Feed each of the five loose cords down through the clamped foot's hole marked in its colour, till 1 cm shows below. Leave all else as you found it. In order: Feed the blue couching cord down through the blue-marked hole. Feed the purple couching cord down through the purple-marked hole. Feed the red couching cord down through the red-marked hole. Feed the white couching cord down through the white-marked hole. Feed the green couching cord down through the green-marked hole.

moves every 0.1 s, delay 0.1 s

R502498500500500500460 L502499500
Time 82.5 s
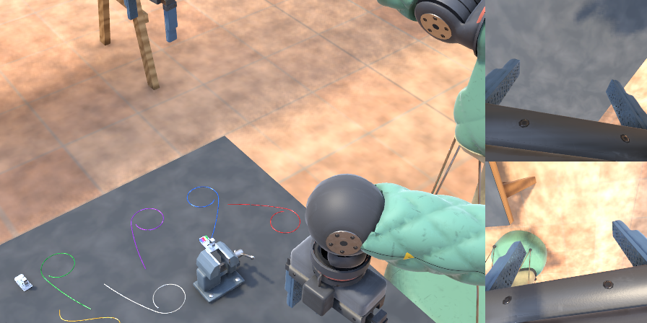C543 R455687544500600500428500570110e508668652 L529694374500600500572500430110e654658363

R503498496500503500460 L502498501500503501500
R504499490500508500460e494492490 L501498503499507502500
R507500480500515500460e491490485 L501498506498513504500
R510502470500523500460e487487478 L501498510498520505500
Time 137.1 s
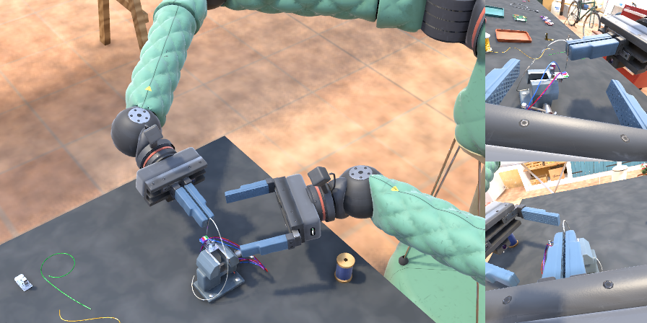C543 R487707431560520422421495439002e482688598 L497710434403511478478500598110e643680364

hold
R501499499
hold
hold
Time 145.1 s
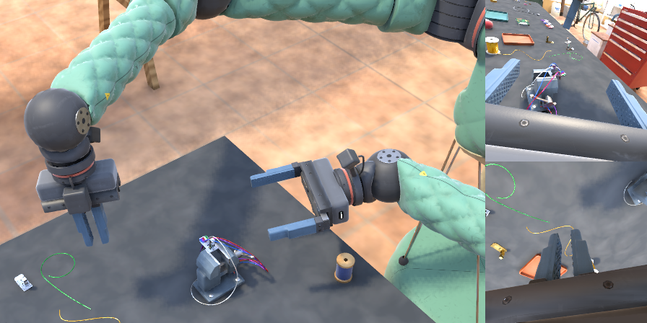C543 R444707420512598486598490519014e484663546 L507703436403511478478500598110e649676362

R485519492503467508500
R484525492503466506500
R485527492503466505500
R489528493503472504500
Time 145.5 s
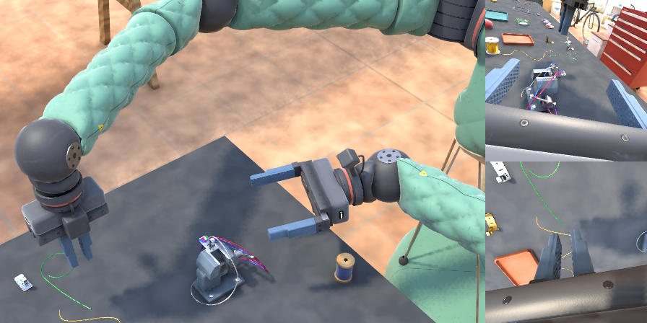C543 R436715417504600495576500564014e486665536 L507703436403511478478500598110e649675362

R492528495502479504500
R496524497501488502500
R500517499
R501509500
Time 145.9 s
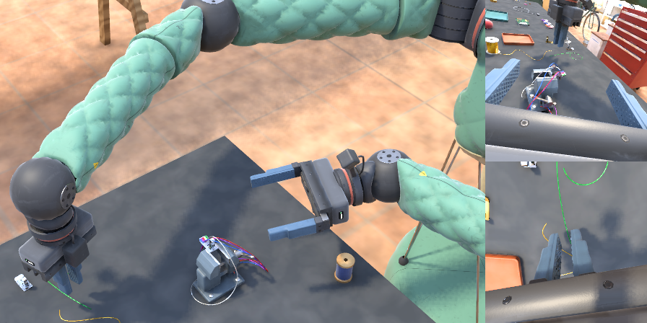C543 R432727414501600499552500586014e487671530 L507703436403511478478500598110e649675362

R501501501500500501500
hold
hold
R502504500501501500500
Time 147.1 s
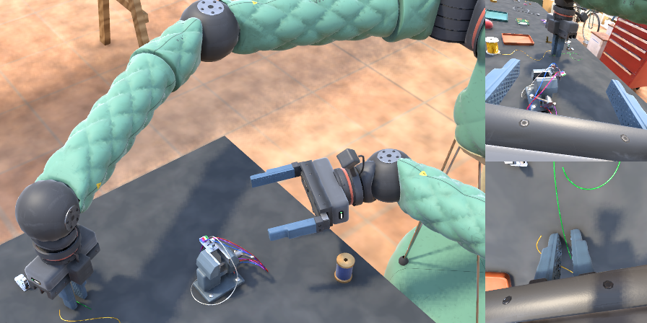C543 R432736414502600501552498586014e486675529 L507703436403511478478500598110e649675362

R501498500
hold
hold
R502498500500500500492
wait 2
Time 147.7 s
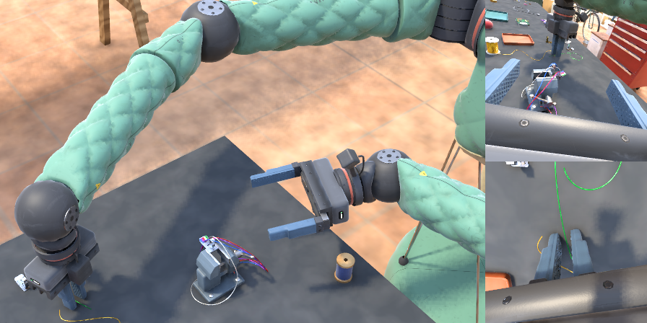C543 R432736414502600501552498586008e486675529 L507703436403511478478500598110e649675362

hold
hold
R501495500499500501500
R501492500
R501487501499500501500
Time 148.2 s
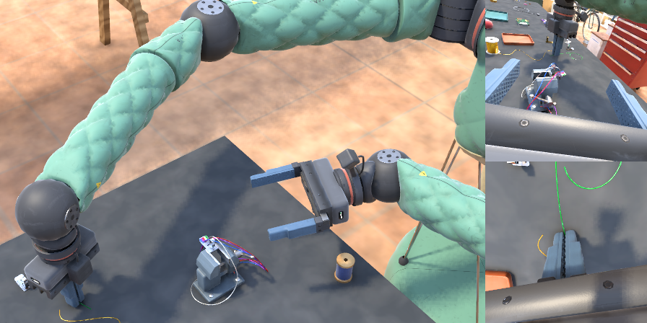C543 R432735414501600500552499586002e486675529 L507703436403511478478500598110e649675362

R501485500
R501489500
R502495500
hold
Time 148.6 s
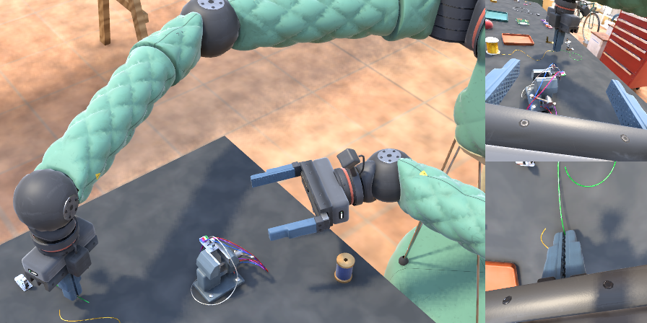C543 R432731414501600500552500586002e486673529 L507703436403511478478500598110e649675362

hold
R502490501500504500500
R502480501500508500500e505494488
R505472503500515500500
R510467506500522499500
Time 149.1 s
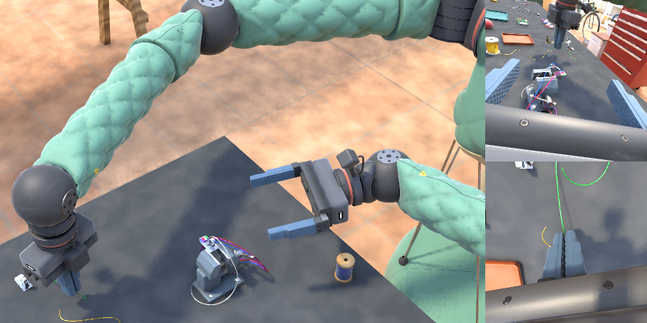C543 R432728414501600500557500582002e487671530 L507703436403511478478500598110e649675362

R517471511499528498500
R522476515498532498500
R524479518498533497500
R526479518497534495500
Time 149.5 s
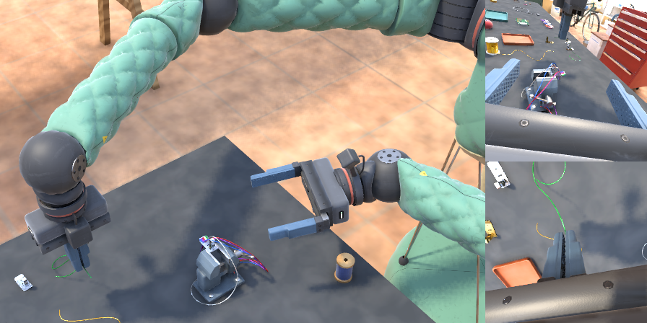C543 R438716418502600498584500554002e485665538 L507703436403511478478500598110e649675362

R527484517497534494500e496497523
R528488517497534493500e496498523
R528493516497534492500e496503524
R528497516497534491500e496507525
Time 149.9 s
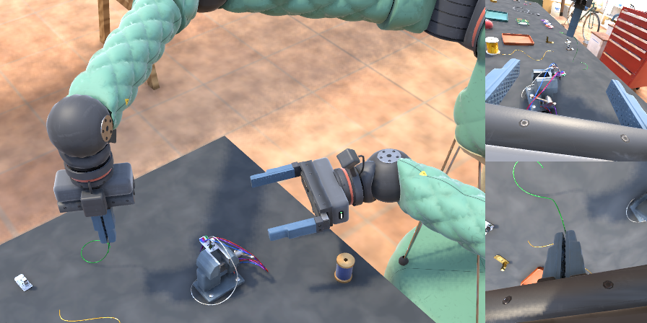C543 R449709426507599491600494505002e483661553 L507703436403511478478500598110e649675362

R529499516497533489500e497506526
R529499515497532488500e497508524
R530498514497531487500e498507524
R530497513498531486500e499507524
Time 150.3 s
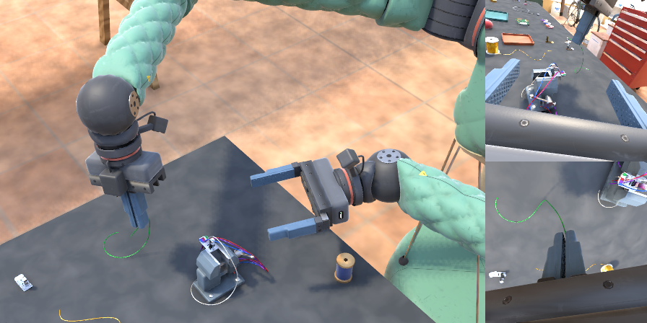C543 R461709433515597481588478457002e481662567 L507703436403511478478500598110e649675362

R530497513499531485500
R530497512499530484500
R530497511499530482500
R529496511499530481500
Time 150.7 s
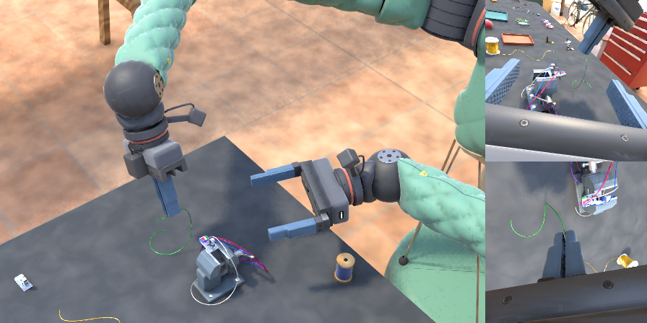C543 R473709439524592470553462424002e481664580 L507703436403511478478500598110e650676362

R528495510500528480500
R527493509500527479500e502505520
R526493508501526478500
R525492507501525477500
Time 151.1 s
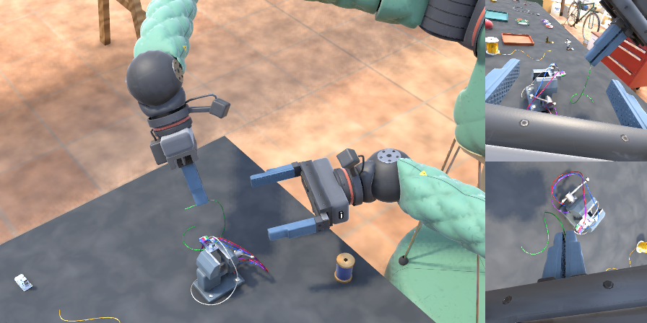C543 R487707443535582455496453412002e483667595 L507703436403511478478500598110e650676362

R522493501502524476500
R518493495502523475500
R516493486502522474500
R512492479503520473500 L501499500
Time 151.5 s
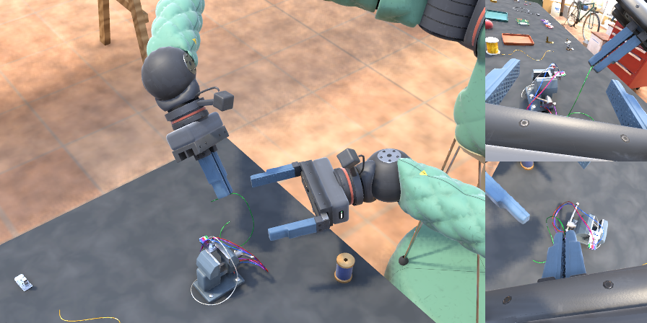C543 R495705444543571444455464419002e483670600 L507703436403511478478500598110e650676362

R506492476502518472500 L496502499
R500494478500516471500 L490506497
R487497484495511472500 L483510496
R476500490489507475500 L479512495
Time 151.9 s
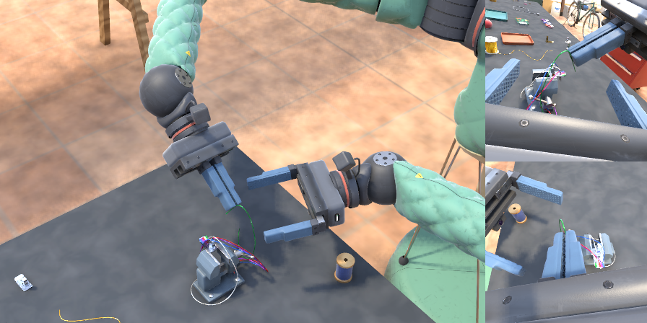C543 R497702434552553433424493435002e482674597 L505705436403511478478500598110e648677362

R477505495488504480500 L482511496
R484507497489502486500 L488507498
R493507499492501492500 L496502498
R497508500495500497500 L501499499
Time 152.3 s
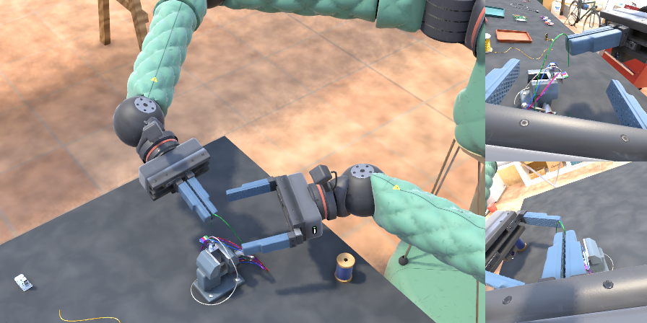C543 R487705431559523423420509441002e482690597 L496710434403511478478500598110e643681364

R500504500
R501500500499500500500
hold
hold
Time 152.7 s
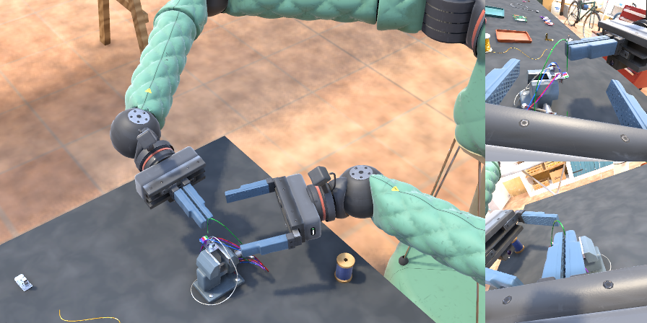C543 R487707431560519422420508440002e482692597 L497710434403511478478500598110e643681364

R503502498
R504505496
R503505497e498501490
R501503499e499501492 Le497500502
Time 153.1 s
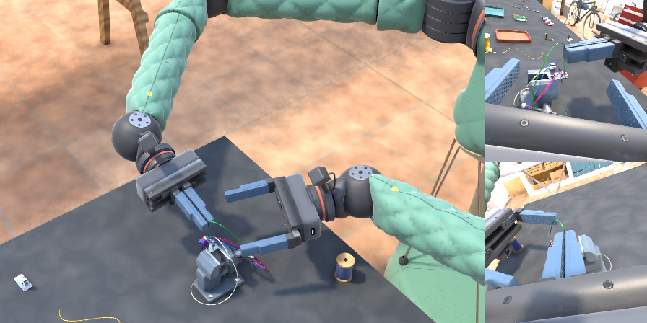C543 R487709430560519422420508440002e481692596 L497710434403511478478500598110e643681364

hold
hold
hold
hold
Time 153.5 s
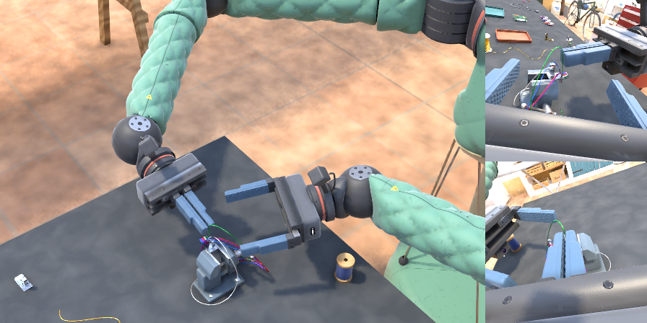C543 R487710430560519422420508440002e481692596 L497710434403511478478500598110e643680364

R501502502
R501504503
R501502502
hold
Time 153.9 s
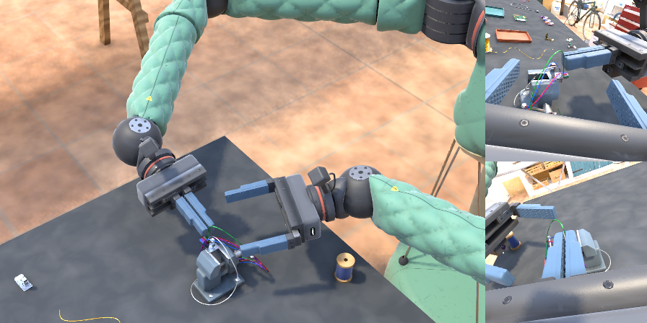C543 R487711430560519422420508441002e482693597 L497710434403511478478500598110e643680364

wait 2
R501503501
R501506501
R501506501
R502503501
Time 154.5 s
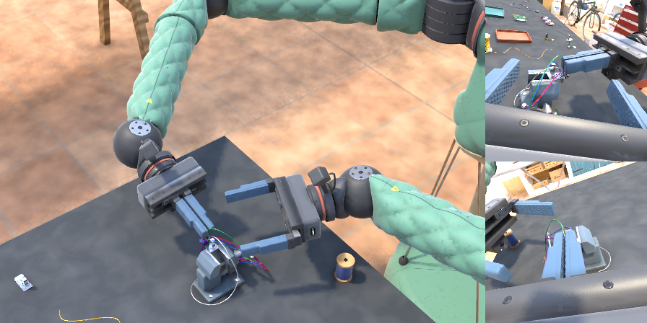C543 R487713431560519422420508440002e482694597 L497710434403511478478500598110e643680364

R502501501
hold
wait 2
R501499500500500500512
hold
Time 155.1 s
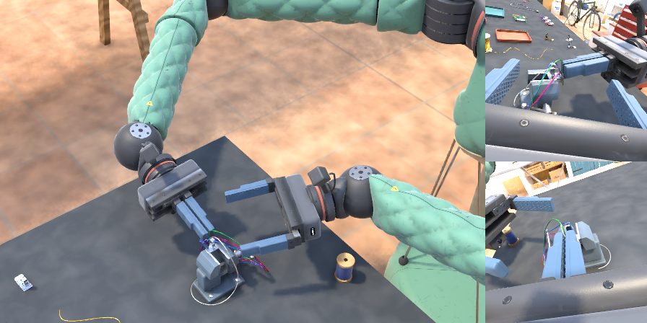C543 R487714431560519422420508440002e482695597 L497710434403511478478500598110e643680364

hold
hold
R500497502
R498496505
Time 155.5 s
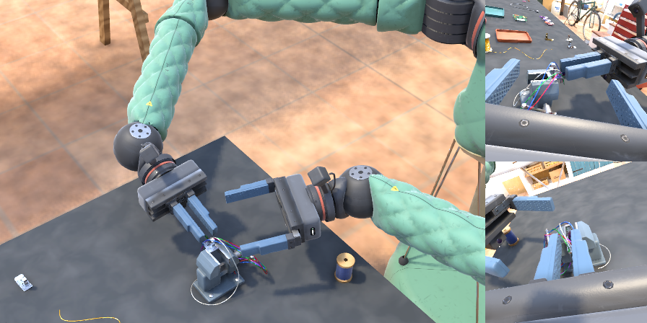C543 R487715431560519422420508440014e482695597 L497710434403511478478500598110e643680364

R494495509
R491495513
R491495514
R493496511
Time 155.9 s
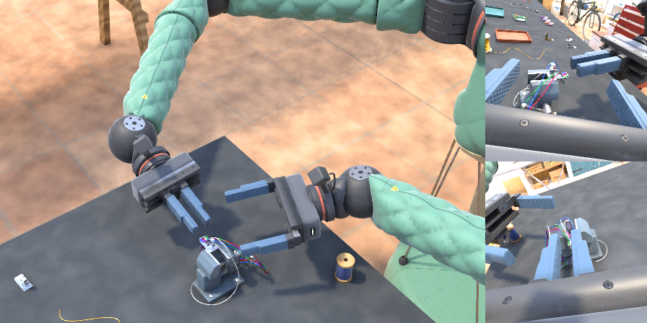C543 R483713436560519422420508441014e482694600 L497710434403511478478500598110e643680364

R497496506
R500497502
hold
hold
R499492504 L507495502
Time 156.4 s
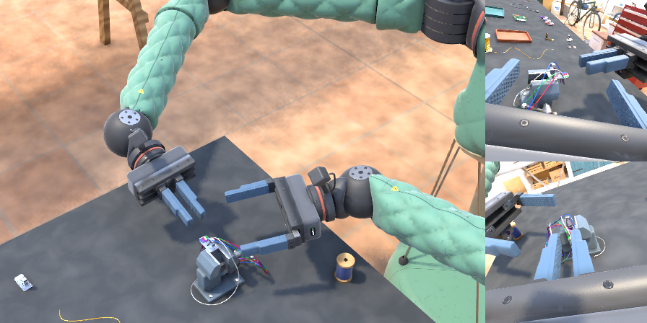C543 R482713438560519422420508441014e483694603 L497710434403511478478500598110e643680364

R496484507501500501500 L514490503
R493474511505500504500 L524483505
R492466512509500507540 L531479507
R494465510513500510540 L533479508
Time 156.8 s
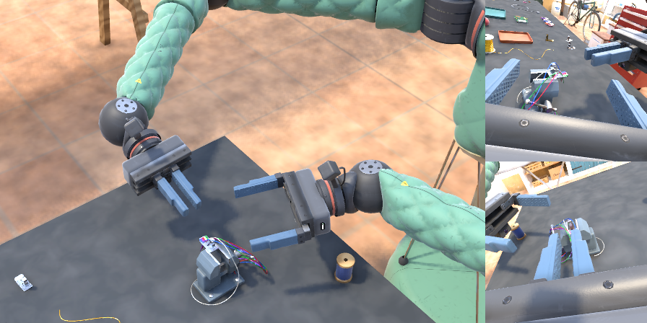C543 R479705441559525423420508441014e483687605 L504705435403511478478500598110e649676362

R496468507516500512540 L531480507
R497476505514500511540 L523484505
R498485504509500507540 L515490503
R499492502505500504540 L507495502
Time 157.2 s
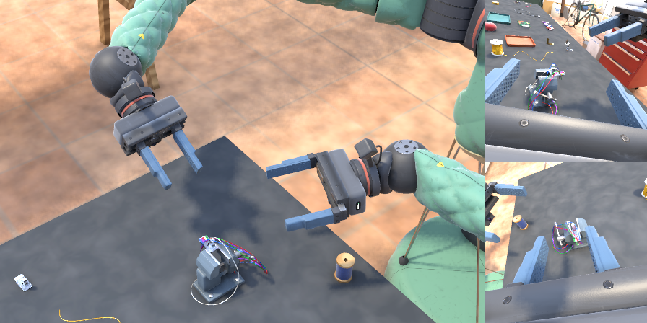C543 R477694444554547430419507442055e484677604 L515699438403511478478500598110e654673360

R501496500502500501534
L501498500
L502498500
hold
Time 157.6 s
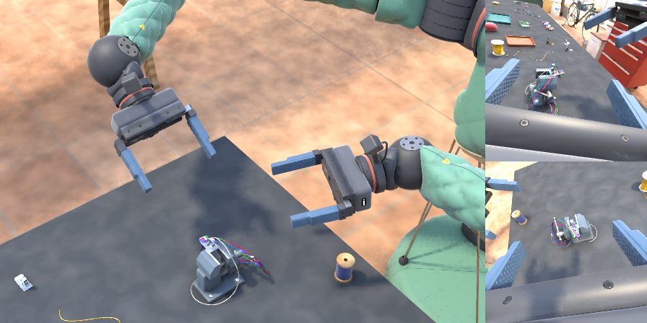C543 R476693445553551432418508443110e484674603 L516698438403511478478500598110e655672360

hold
hold
hold
hold
